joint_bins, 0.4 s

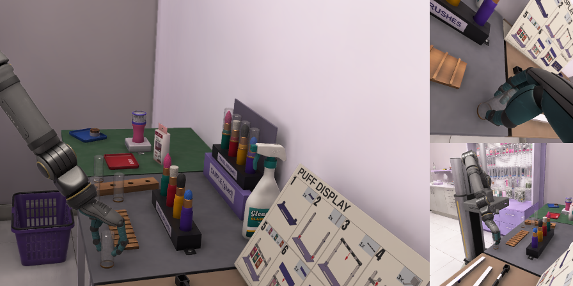R joints 71 45 25 105 12 -1 -41, 416 -344 42, 0 0 -100, 88 -48 0, 22, tips 13 21 104, 18 55 105, 3 56 105. Torso joints 519. Base. Camera 254 -1316 623, 35 88 -32, 94 -34 9

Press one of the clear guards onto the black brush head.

124 108 130 128 129 148 131 21 128 129 128 128 126 127 129 126 127 128 128 128 128
